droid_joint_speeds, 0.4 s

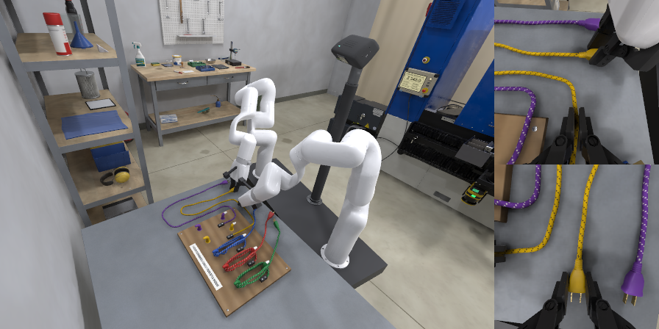R joints -112 39 128 171 -66 33 58, 325 -188 29, 30 9 -95, 29 -96 0, 23. L joints 55 8 3 139 106 11 -121, 336 -63 29, 15 -60 -79, -97 -25 0, 6. Camera 770 698 858, -41 -72 -56, -89 45 8

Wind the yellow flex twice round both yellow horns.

[-0.04, 0.73, 0.45, -0.13, 0.51, 0.79, -0.27, 0.99, 0.00, 0.00, 0.00, 0.00, 0.00, 0.00, 0.00, 0.99]
